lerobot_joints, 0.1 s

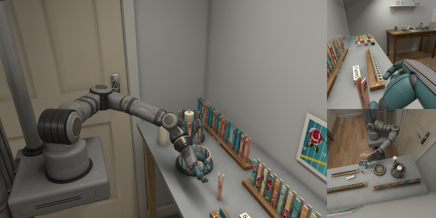R joints -65 92 -81 116 51 36 114, 481 -171 88, 61 -43 -67, -55 -83 4, 31, tips 13 9 93, 13 70 94, 6 37 62. Torso joints 586. Base. Camera 155 -752 634, 27 86 -43, 95 -31 -2
{"j1.pos": -64.9, "j2.pos": 92.0, "j3.pos": -80.9, "j4.pos": 115.8, "j5.pos": 51.2, "j6.pos": 35.6, "j7.pos": 114.2, "grip.pos": 39, "thumb_x.pos": 12.5, "thumb_y.pos": 9.2, "thumb_z.pos": 92.6, "index_x.pos": 12.9, "index_y.pos": 69.6, "index_z.pos": 93.5, "middle_x.pos": 5.6, "middle_y.pos": 36.8, "middle_z.pos": 62.1, "t1.pos": 586.1, "forward.pos": 0.0, "left.pos": 0.0, "turn_left.pos": 0.0}

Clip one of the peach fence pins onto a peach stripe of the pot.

{"j1.pos": -65.6, "j2.pos": 80.4, "j3.pos": -80.5, "j4.pos": 122.3, "j5.pos": 49.5, "j6.pos": 24.1, "j7.pos": 94.2, "grip.pos": 22, "thumb_x.pos": 13.5, "thumb_y.pos": 19.0, "thumb_z.pos": 90.0, "index_x.pos": 14.0, "index_y.pos": 60.2, "index_z.pos": 91.4, "middle_x.pos": 5.6, "middle_y.pos": 36.7, "middle_z.pos": 61.7, "t1.pos": 588.5, "forward.pos": -0.1, "left.pos": 0.1, "turn_left.pos": 0.0}
